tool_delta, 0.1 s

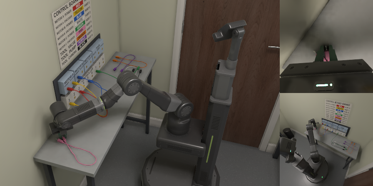R -400 1163 1139, -10 98 18, 89 0 46, 15. Base. Camera 1177, 1 60 80, 100 -1 0

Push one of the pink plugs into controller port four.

R500500500500500500485 B500500500
